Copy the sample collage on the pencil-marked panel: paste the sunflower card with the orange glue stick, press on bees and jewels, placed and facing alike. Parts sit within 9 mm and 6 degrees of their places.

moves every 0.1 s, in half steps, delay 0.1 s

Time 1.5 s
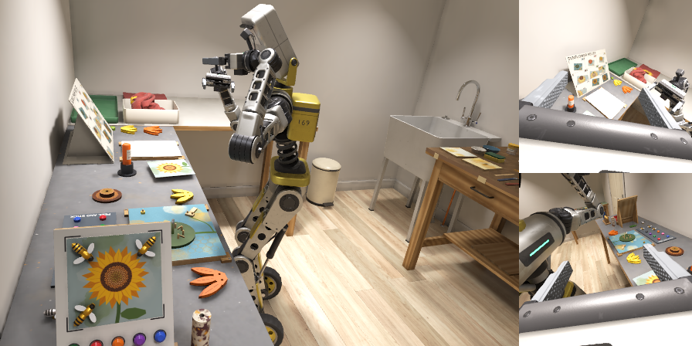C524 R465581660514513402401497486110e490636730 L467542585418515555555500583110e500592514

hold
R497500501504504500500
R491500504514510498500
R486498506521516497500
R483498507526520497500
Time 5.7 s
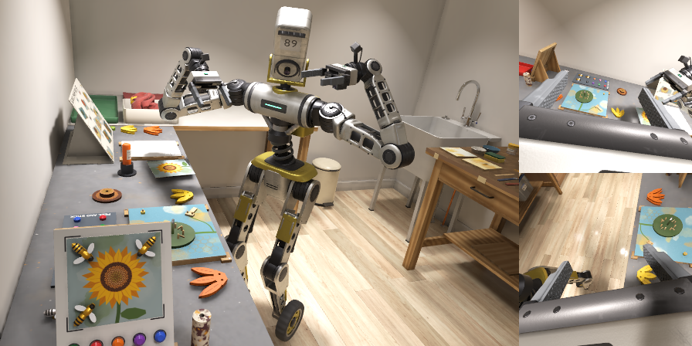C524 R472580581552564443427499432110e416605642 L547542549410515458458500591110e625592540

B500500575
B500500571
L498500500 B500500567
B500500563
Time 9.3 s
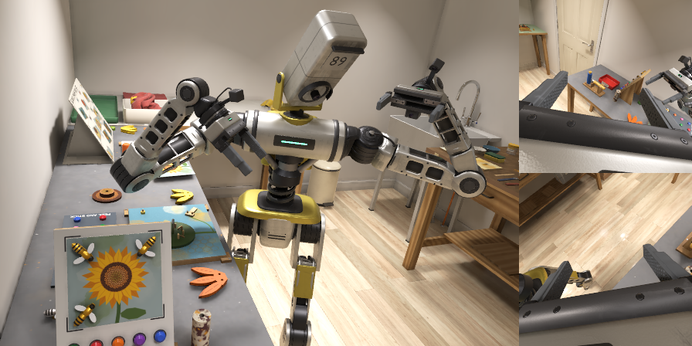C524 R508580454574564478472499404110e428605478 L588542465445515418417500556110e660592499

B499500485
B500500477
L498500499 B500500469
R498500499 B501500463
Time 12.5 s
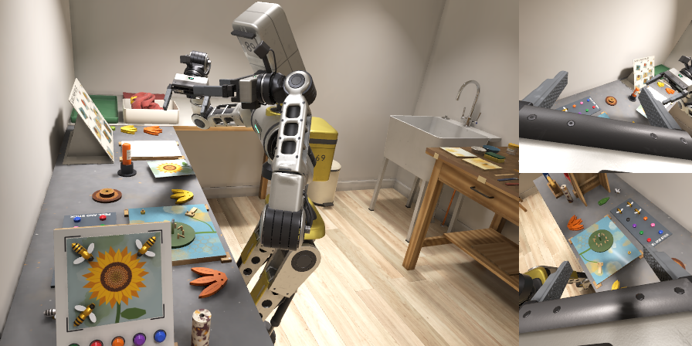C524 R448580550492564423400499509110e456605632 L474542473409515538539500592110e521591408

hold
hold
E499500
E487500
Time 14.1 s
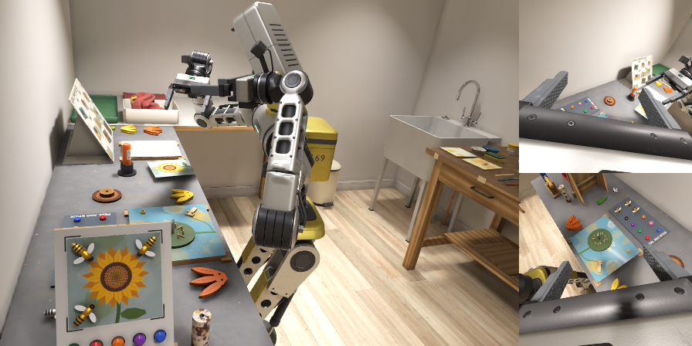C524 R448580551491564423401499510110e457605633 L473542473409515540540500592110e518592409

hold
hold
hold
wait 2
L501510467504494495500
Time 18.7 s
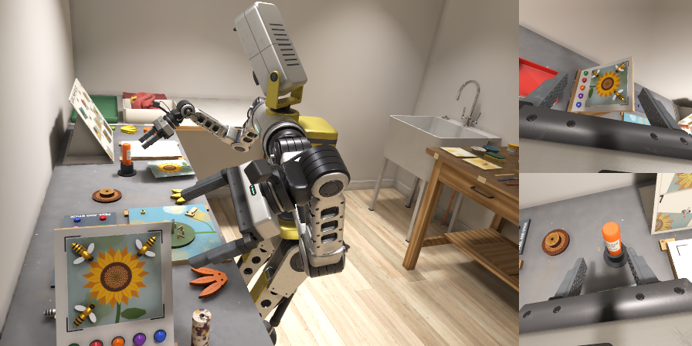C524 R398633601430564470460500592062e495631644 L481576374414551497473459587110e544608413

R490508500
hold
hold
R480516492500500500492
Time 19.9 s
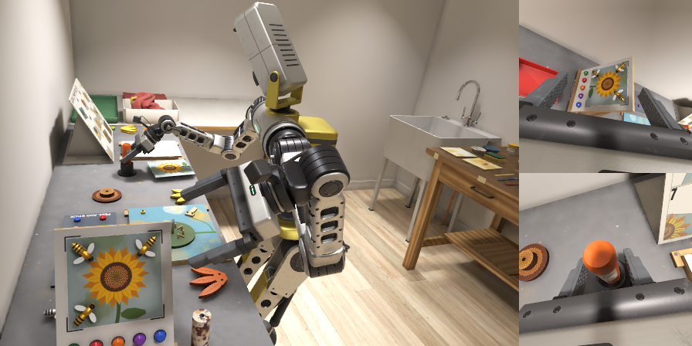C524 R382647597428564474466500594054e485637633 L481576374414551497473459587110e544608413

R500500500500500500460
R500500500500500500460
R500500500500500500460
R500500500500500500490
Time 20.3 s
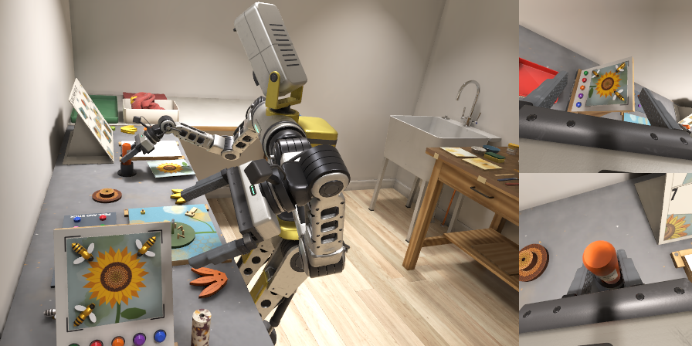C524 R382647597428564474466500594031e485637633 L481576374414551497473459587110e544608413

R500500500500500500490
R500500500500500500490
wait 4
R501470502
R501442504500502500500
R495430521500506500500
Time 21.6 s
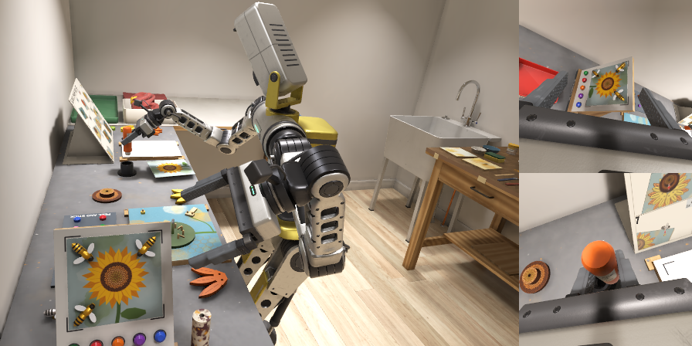C524 R379633609425564483479501598031e481631637 L481576374414551497473459587110e544608413

R479508605497536500500e503496505
R479510603497536500500e497498500
R481512599499534498500e496496501
R484522582500528500500
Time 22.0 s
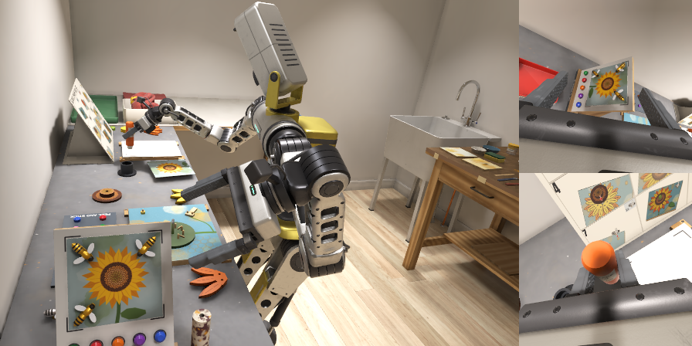C524 R375635631424565502505503600031e482630638 L481576374414551497473459587110e544608413

R489534561500520500500
R495542531500512500500
R500542510
R502534499
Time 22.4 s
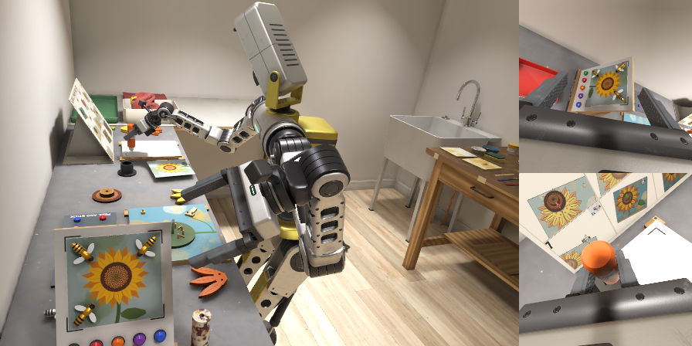C524 R373642642425565511518504598031e482631638 L481576374414551497473459587110e544608413

R502524499
hold
R499512498
hold
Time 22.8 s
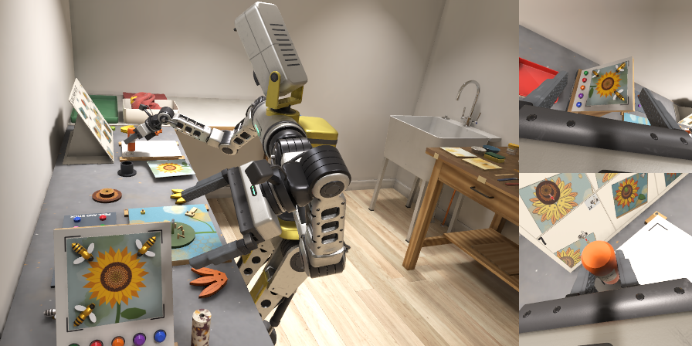C524 R373645642424564512518503598031e483632637 L481576374414551497473459587110e544608413

hold
R490512527
R480512555
R474512574
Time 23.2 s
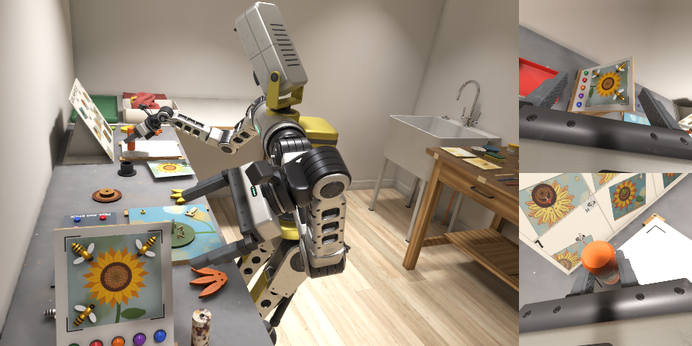C524 R371645646424564512518504598031e483631638 L481576374414551497473459587110e544608413

R474512577
R474512577
R474512577
R484512575
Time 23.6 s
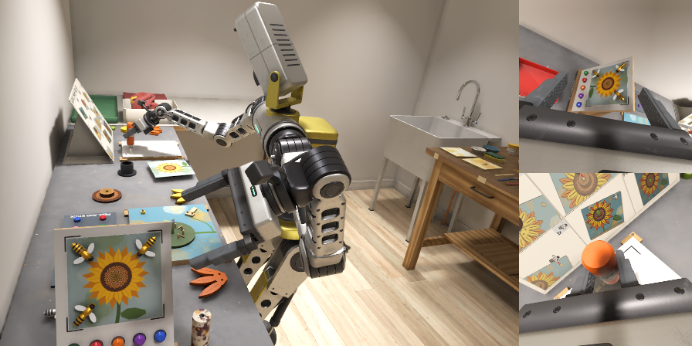C524 R366645662424564511518504598031e477625640 L481576374414551497473459587110e544608413

R503512567
R533512543e523504515
R555512515
R553512475
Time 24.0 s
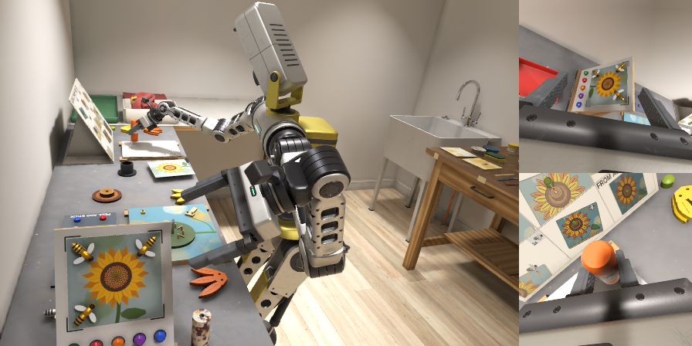C524 R369645673424563512518504598031e476621642 L481576374414551497473459587110e544608413

R539512438
R530512420 L500500500
R526512418
R527512420e524530486
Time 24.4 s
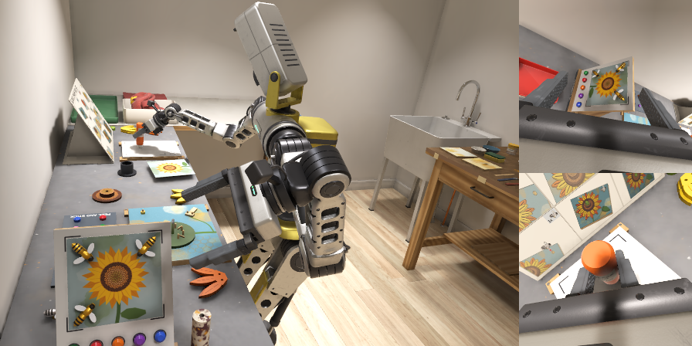C524 R377645661424564512518503598031e487627645 L482576374414551497473459587110e544608413

R532512424e526530484 L497500502
R541512444e537524493
R551512472e546516502 L498500501
R547512508
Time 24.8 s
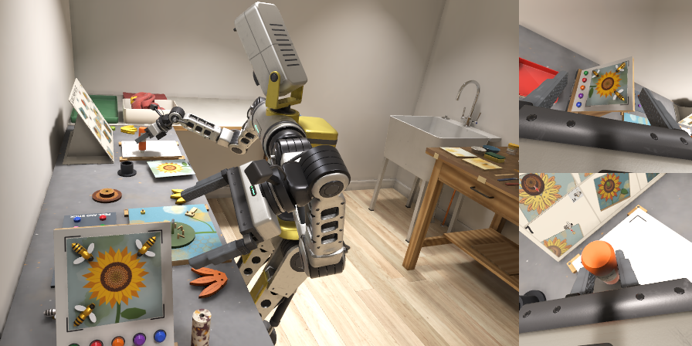C524 R384645648424563512518503598031e493632643 L481576374414551497473459587110e544608413

R534512537
R508512560
R486512574
R475512579
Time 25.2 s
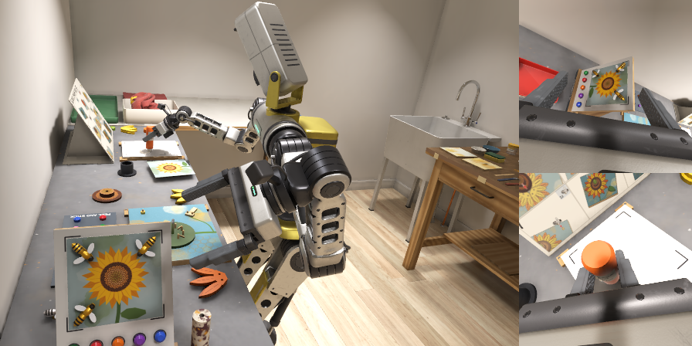C524 R389645657424564511518504598031e500631646 L482576374414551497473459587110e544608413

R473512580
R474512577
R480512575
R509512562
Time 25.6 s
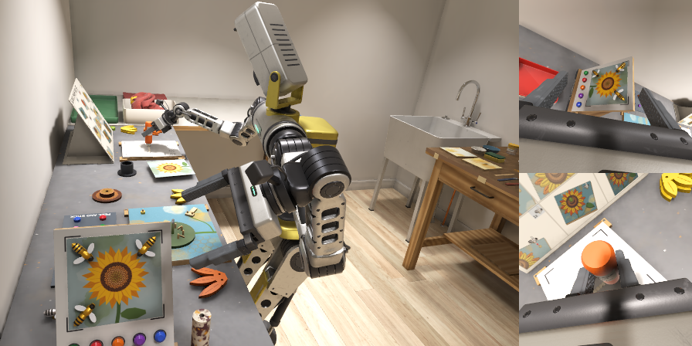C524 R383645673424564511518504598031e494625649 L481576374414551497473459587110e544608413

R540512543
R552512505e549514507
R549512465e549524497
R539512438
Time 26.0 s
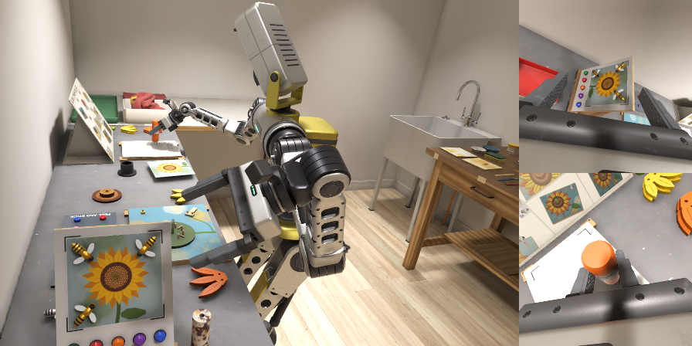C524 R390645679424563512518503598031e498624651 L481576374414551497473459587110e544608413

R530512425 L500500500
R527512420
R527512420
R529512426 L498500501
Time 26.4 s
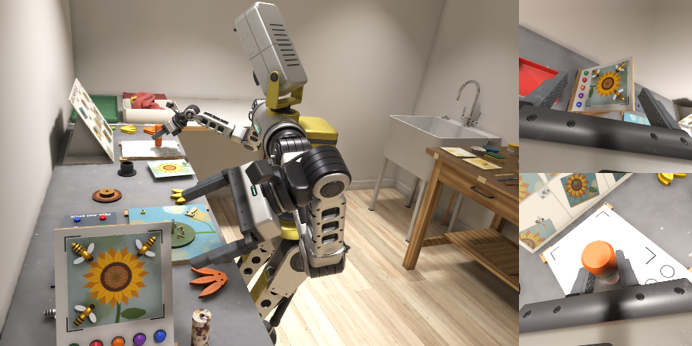C524 R397645663424564512518503598031e507629649 L482576374414551497473459587110e544608413

R526512436
R516512460
hold
R501512494
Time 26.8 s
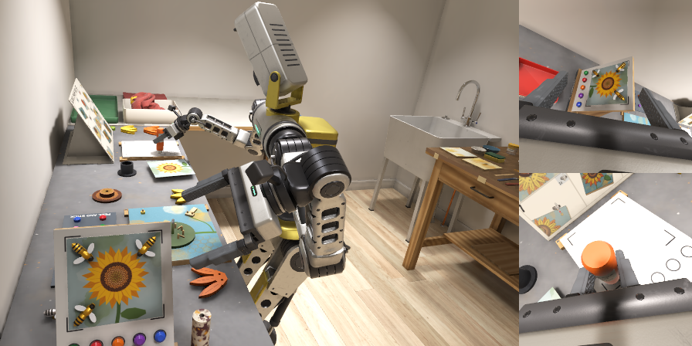C524 R401645653424564513518503598031e511633646 L482576374414551497473459587110e544608413

hold
R501506494
R500480493
R498452490499496498500
R485438462500488500500
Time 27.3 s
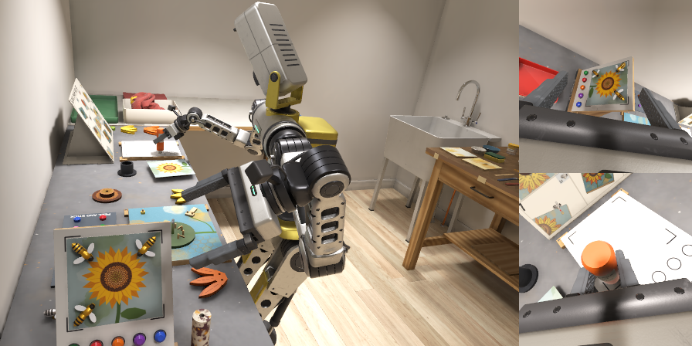C524 R401644652425565512518503598031e511633646 L481576374414551497473459587110e544608413

R474450428500480500500
R466470407501476502500
R464486400503472500500
R463492399503470500500e450498489
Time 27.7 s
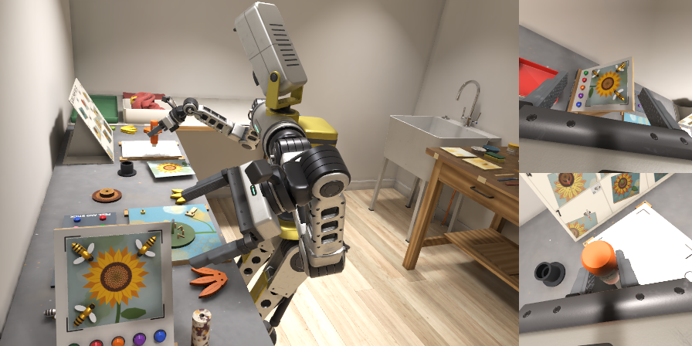C524 R396634639424565503506503600031e503628649 L481576374414551497473459587110e544608413

R463492399501472502500
R465492398500472500500
R466492399500472500500
R467496401501472502500
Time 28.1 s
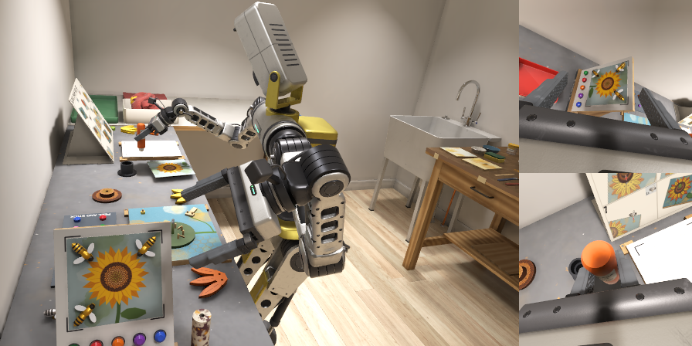C524 R388632617425565488485501599031e491628646 L481576374414551497473459587110e544608413

R469502407501474502500
R478518437501482502500
R490534468500490500500
R498528490
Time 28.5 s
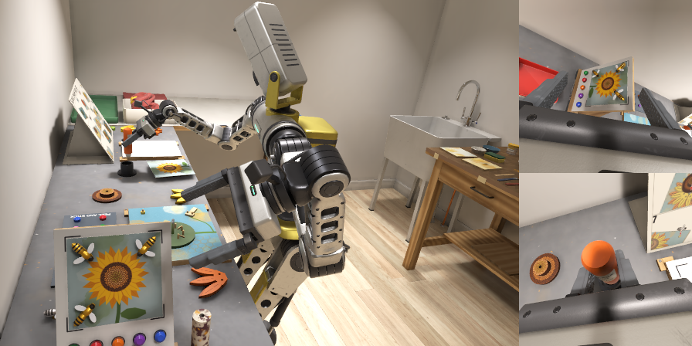C524 R382633599428564475468500595031e481629639 L481576374414551497473459587110e544608413

hold
hold
hold
R501512502
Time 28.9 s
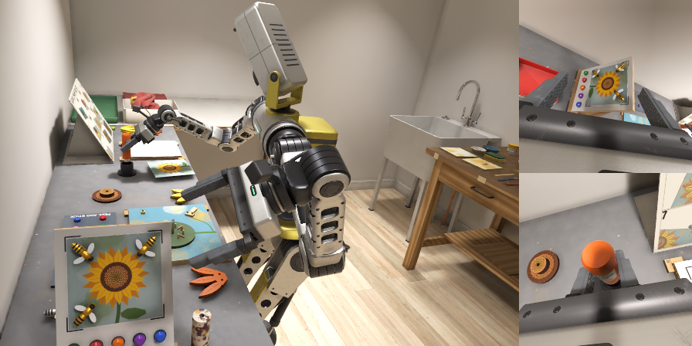C524 R382637597428564474466500594031e482630638 L481576374414551497473459587110e544608413

R501524502
R500530500
R498528501
R500528500
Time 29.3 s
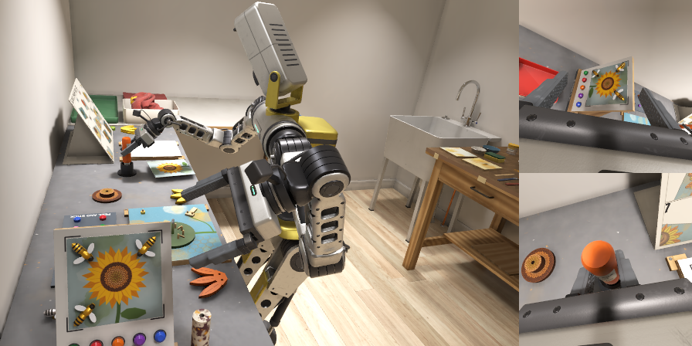C524 R382642597428565474466500594031e483631638 L481576374414551497473459587110e544608413

R500526500
R500524500
R500518500
hold
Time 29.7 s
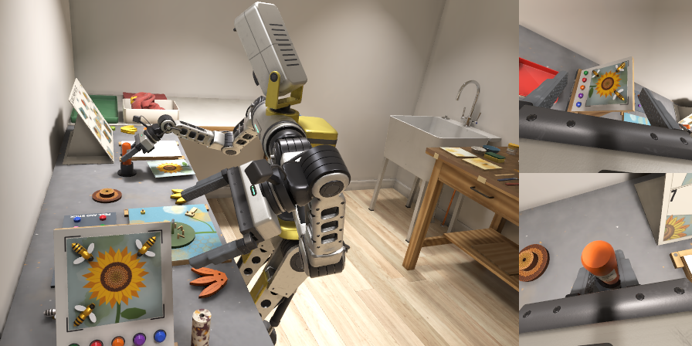C524 R382647597428565474466500594031e485633637 L481576374414551497473459587110e544608413

R501504502
hold
hold
R500500500500500500500
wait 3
R500500500500500500527
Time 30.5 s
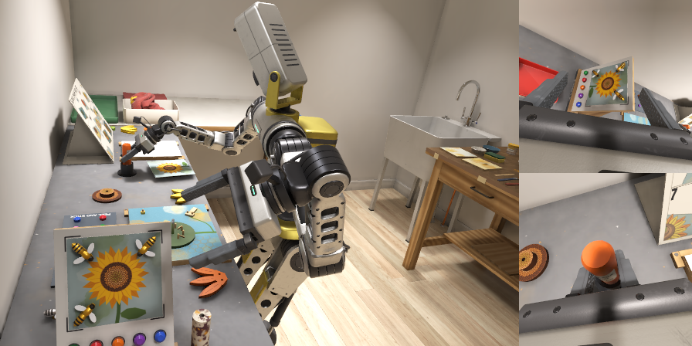C524 R382647597428564474466500594031e485633637 L481576374414551497473459587110e544608413

hold
hold
hold
R508492504
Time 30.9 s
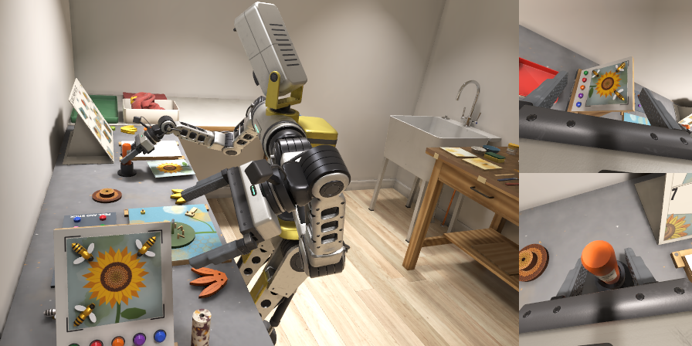C524 R382647597428564474466500594058e485633637 L481576374414551497473459587110e544608413

R528472512
R550452519499502498532
R567440522494504499500 L500500500
R571444524489506498500
